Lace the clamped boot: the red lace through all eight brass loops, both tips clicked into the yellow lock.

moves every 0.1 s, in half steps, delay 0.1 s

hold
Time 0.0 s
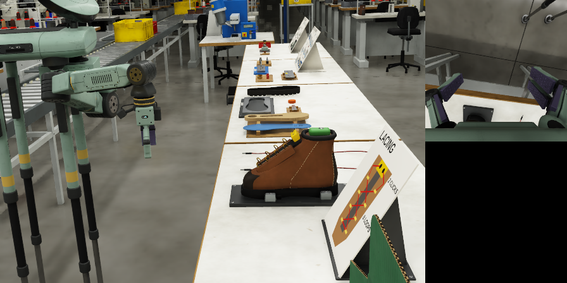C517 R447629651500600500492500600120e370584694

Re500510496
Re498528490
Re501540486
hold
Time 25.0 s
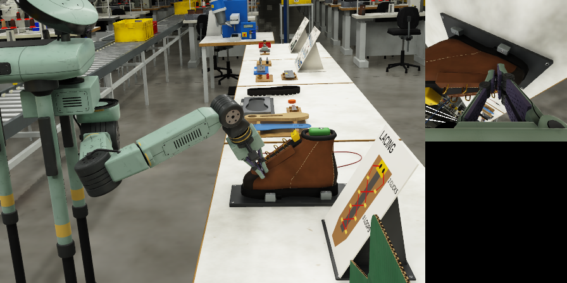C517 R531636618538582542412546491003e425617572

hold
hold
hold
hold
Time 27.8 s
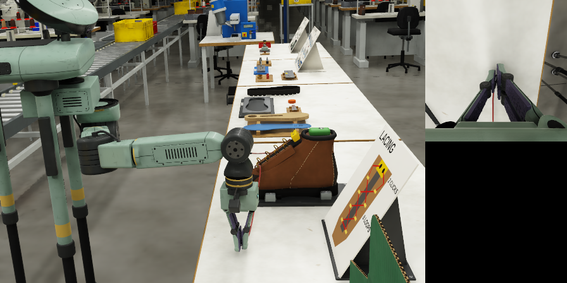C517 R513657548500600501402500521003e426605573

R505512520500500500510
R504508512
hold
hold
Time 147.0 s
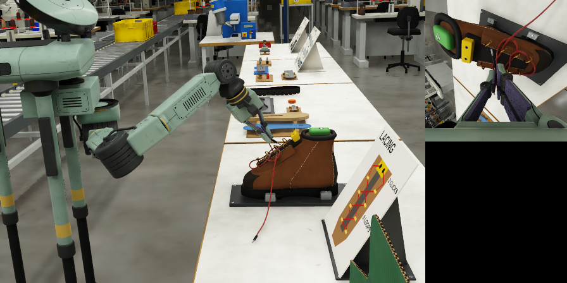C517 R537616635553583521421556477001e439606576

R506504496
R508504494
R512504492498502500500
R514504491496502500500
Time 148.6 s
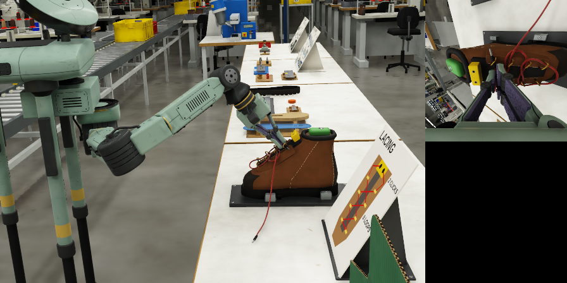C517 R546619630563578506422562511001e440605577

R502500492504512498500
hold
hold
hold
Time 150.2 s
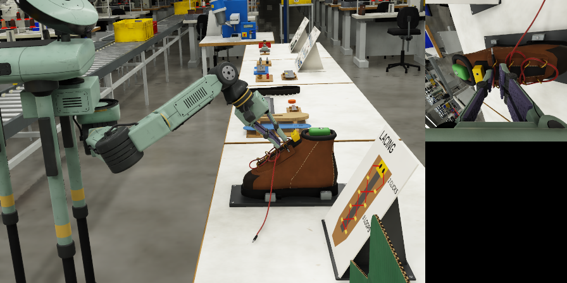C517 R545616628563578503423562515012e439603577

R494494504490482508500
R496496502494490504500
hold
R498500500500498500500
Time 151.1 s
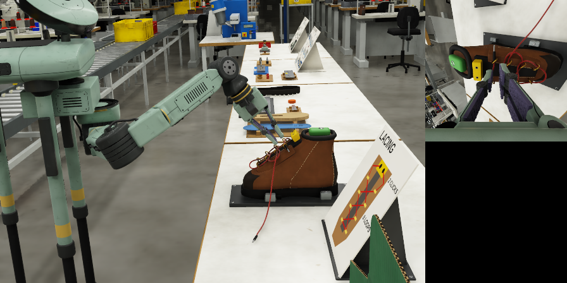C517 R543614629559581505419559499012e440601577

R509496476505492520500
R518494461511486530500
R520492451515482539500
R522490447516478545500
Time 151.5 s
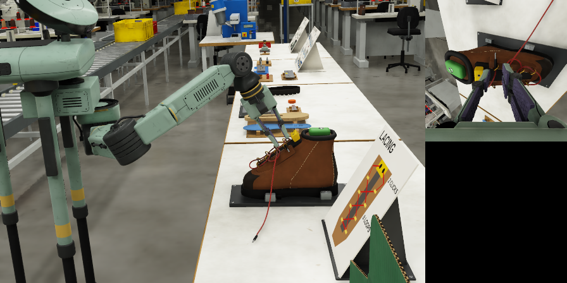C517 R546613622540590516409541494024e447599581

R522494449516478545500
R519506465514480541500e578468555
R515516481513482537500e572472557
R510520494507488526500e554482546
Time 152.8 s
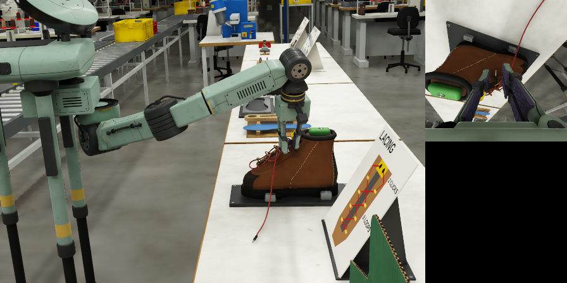C517 R551617614498595532402505479024e468591597

R502516506
R500514504
R500512504
R500508502
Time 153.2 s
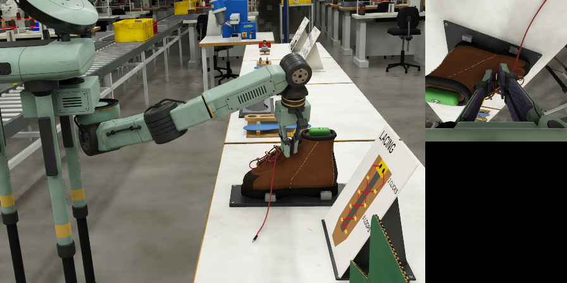C517 R551620615498595532402505479013e467593596

hold
hold
R500500500500500500487
hold
hold
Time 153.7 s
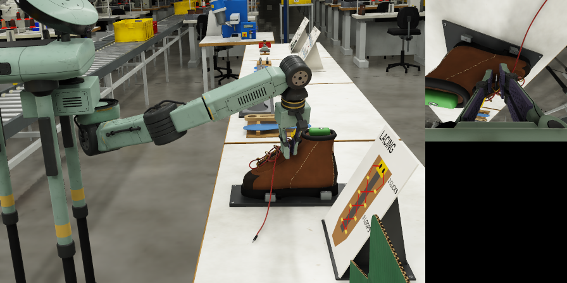C517 R551621616498595532402505479013e467593596

hold
hold
hold
hold
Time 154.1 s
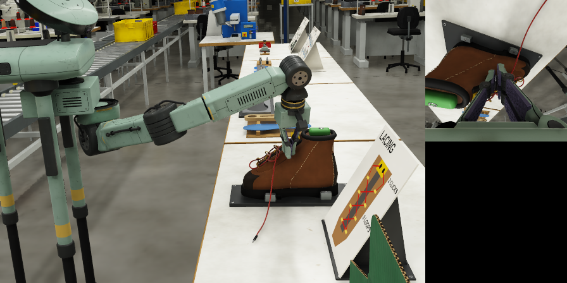C517 R551621615498595532402505479003e467593596

hold
hold
hold
hold
hold
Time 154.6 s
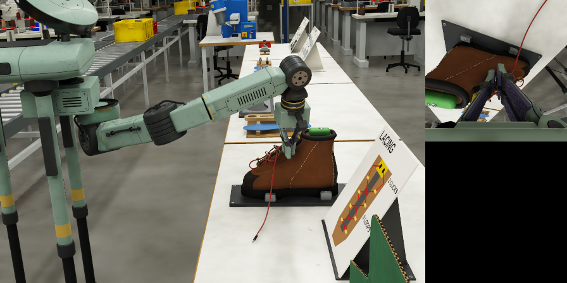C517 R551621615498595532402505479003e467593596

hold
hold
hold
hold
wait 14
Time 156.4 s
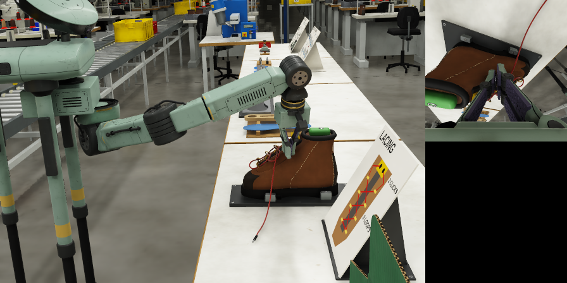C517 R551621615498595532402505479003e467593596

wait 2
R502498496
R502498488500502500500
R497496474500504500500
R490496460496508500500
R480512441490516502500
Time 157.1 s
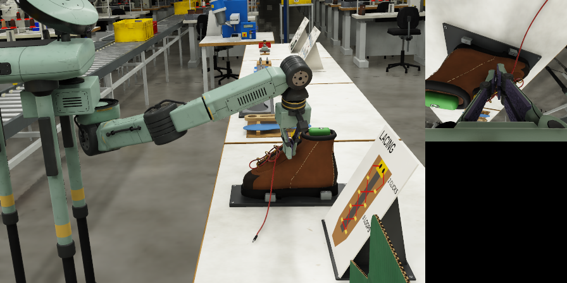C517 R551621613498595532402505480003e467593596

R473534429486526503500
R467558419482534505500
R463572415478536505500
R465578421480532505500
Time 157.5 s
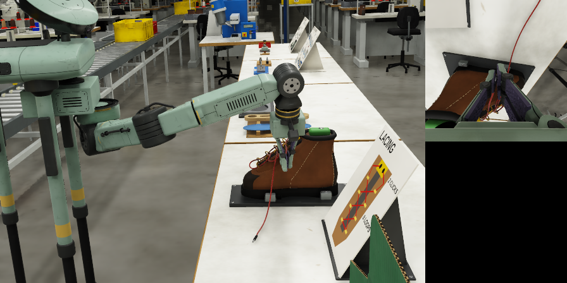C517 R546627598501597523400502497003e459594589

R469578429484528503500
R471582433488524504500
R470580439490518504500
R478570453490514502500
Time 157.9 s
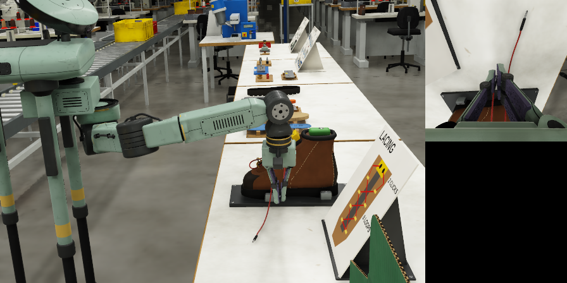C517 R540644582502599510402500518003e450599582

R485558469492512502500
R494542496
R503526516
R507516524498500500500
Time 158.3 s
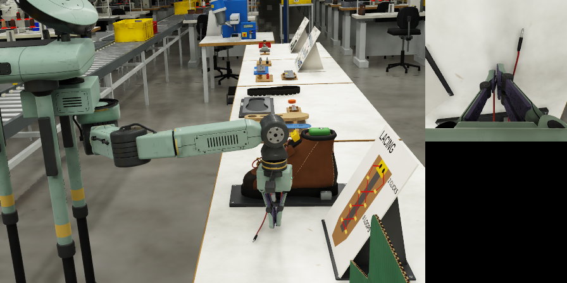C517 R536657577501600505403500526003e446604579

R505510520498500500510
R504504510500500500500
R502500504
hold
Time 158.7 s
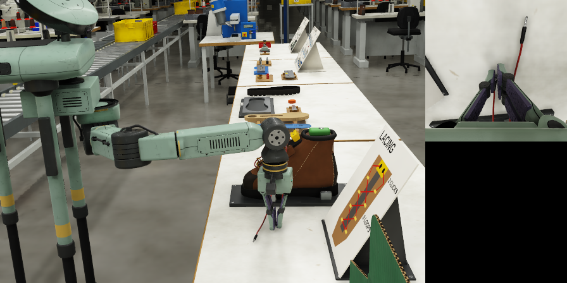C517 R537659580501600504403500526008e446604580

hold
R500500500
hold
hold
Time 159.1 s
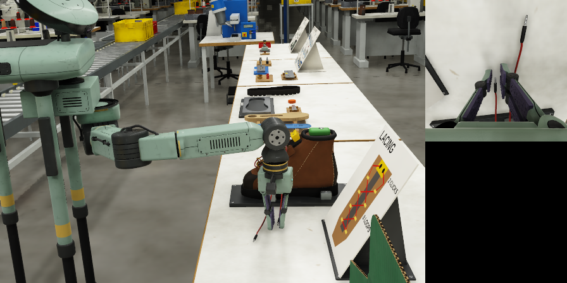C517 R537659580501600505404500526016e446604580

hold
hold
R500494504500500500518
R498488506
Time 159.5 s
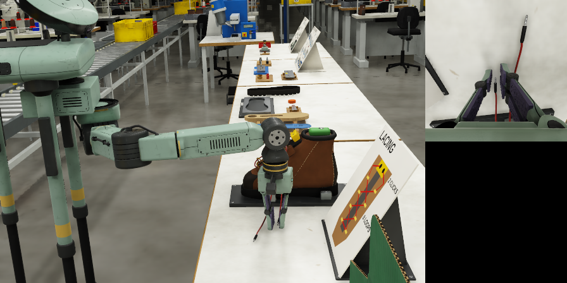C517 R537659580501600505404500526016e446604580

R486486499498504500500
R468488491496506502500
R453492480496508502500
R447496474496510502500
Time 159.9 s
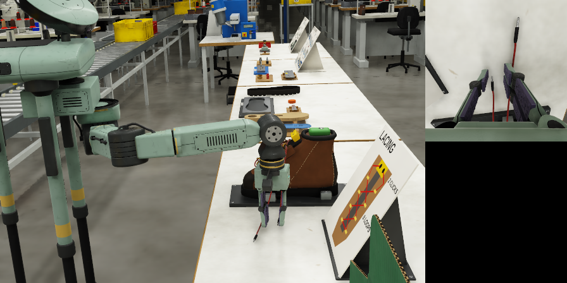C517 R533656579501600503404500529034e441602578

R455500474496510502500
R467500481
R482500489
R494500498500502500500
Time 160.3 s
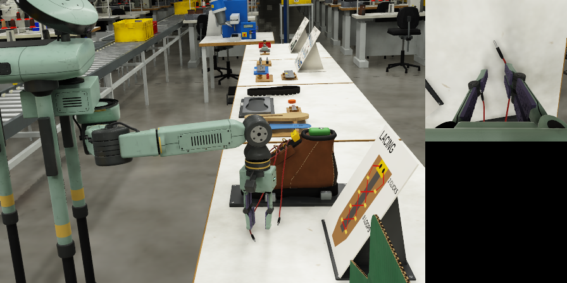C517 R525656575500600500406500534034e435601576

hold
hold
hold
hold
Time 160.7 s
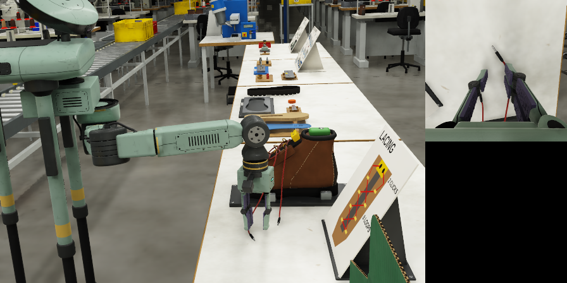C517 R524656574500600500406500535034e434601576

R500492500
R498482500500496500500
R492478504500484500500
R486480507500472500500
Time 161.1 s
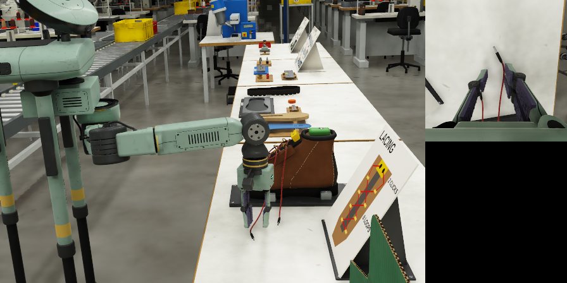C517 R524654575500600500406500533034e434600576

R484486509500468500500
R486492507500470502500
R490496504500482502500
hold
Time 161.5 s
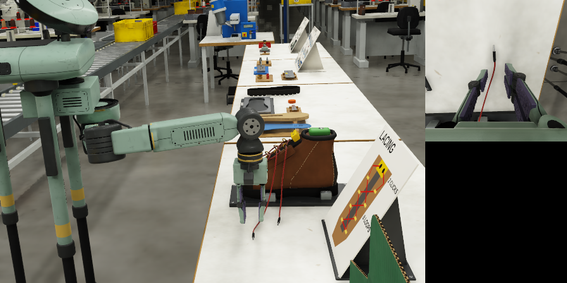C517 R521651576500600500401500512034e431599575

hold
hold
hold
hold
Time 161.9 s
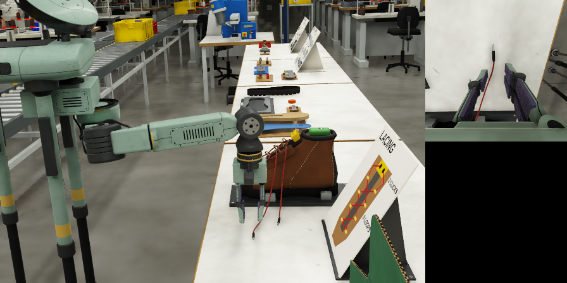C517 R521651576500600500401500511034e431598575

hold
hold
hold
hold
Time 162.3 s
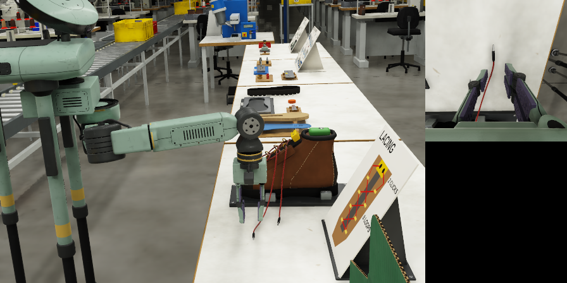C517 R521651576500600500401500511034e431598575

hold
hold
hold
hold
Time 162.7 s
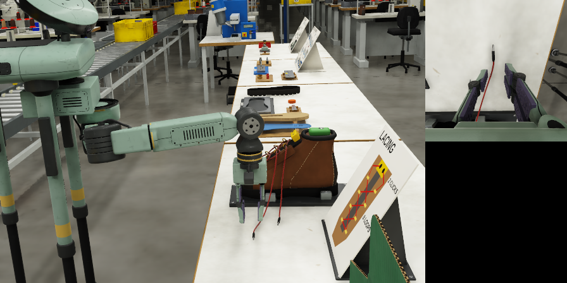C517 R521651576500600500401500511034e431598575

hold
hold
hold
hold
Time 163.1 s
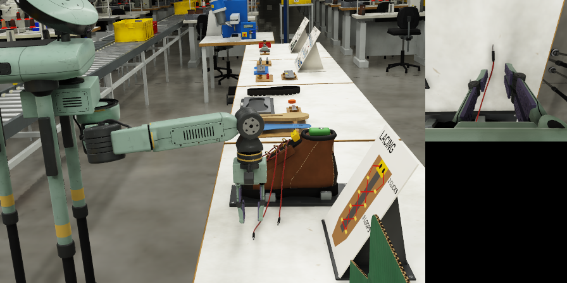C517 R521651576500600500401500511034e431598575

hold
R506510498500516500482
R510522496500530500500e508516498
R510534496500530500500
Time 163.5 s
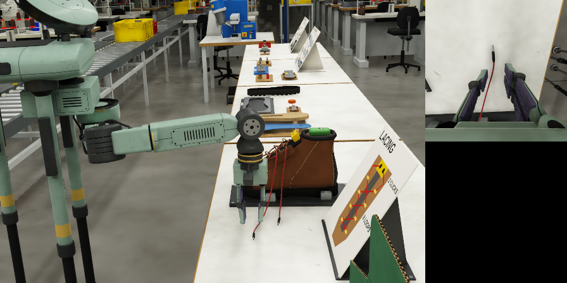C517 R521652576500600500402500518031e431599575

R506538496500522500500
R504532498500512500500
R502518500
hold
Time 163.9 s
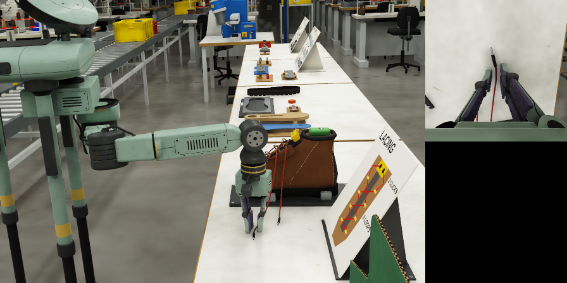C517 R523659575500600500405500532016e433603575

hold
R500502500500500500484
hold
hold
hold
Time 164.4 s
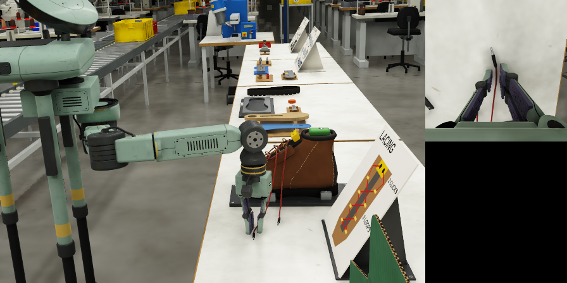C517 R523660575500600500405500532012e432603575

hold
hold
hold
hold
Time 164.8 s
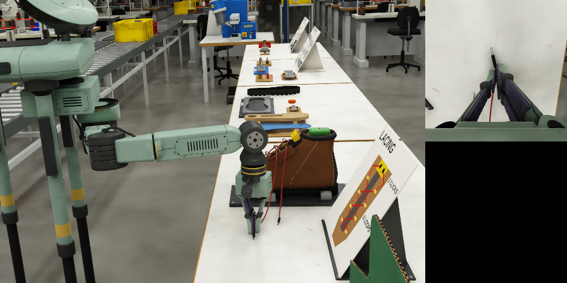C517 R523660576500600500405500532002e432603575

hold
hold
R500486502500496500500
R500466504500486500500
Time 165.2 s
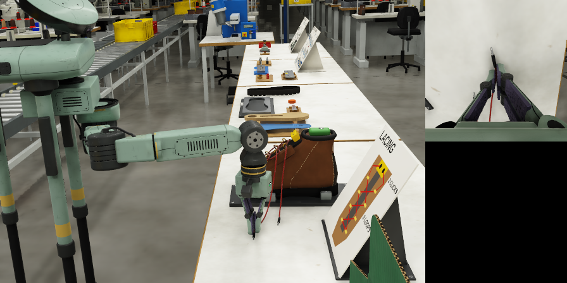C517 R523660576500600500405500531002e432603575

R502434512500468498500
R505410520498448498500
R507398532498430496500
R508400540496420496500
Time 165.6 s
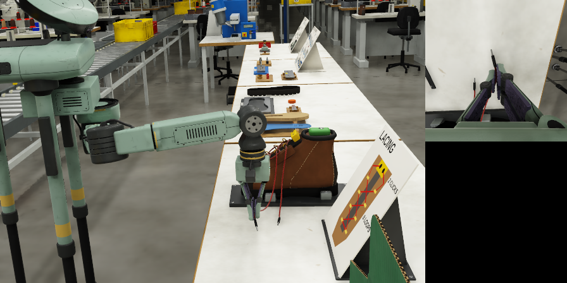C517 R523648578501600500401501510002e433597576

R510410548494416494500
R512418556492414492500
R514428563490414490500
R515436567488414488500
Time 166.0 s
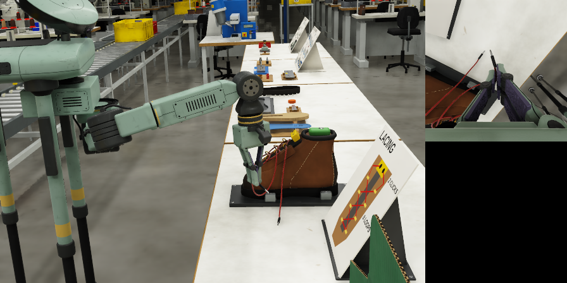C517 R525626590508600497417505445002e434589579

R515448569487416485500
R515456575483416483500
R515466575479420481500e504504500
R515472575475422481500e504508498
